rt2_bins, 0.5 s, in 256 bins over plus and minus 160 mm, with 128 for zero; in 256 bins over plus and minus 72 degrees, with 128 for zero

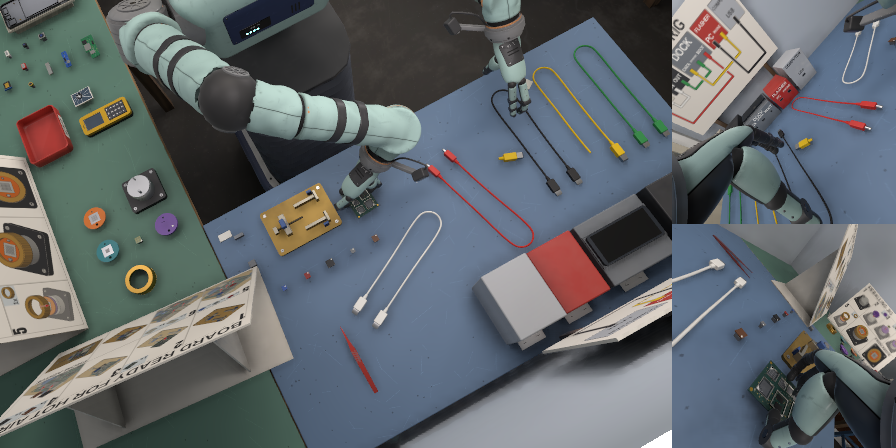R 515 -15 5, 0 1 -100, 8 -100 -1, 27, tips 13 13 90, 13 67 91, 5 37 57. L 491 305 104, -1 0 -100, -100 0 1, 81, tips 13 10 103, 18 -89 104, 3 -90 105. Base. Camera 846 -132 1000, -29 5 -95, 46 88 -10

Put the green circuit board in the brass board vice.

0 128 128 137 128 128 128 218 128 130 127 128 125 128 128 128 127 128 128 128 128 128 128 0 128 128 128 128 128 128 128 128 128 128 128 128
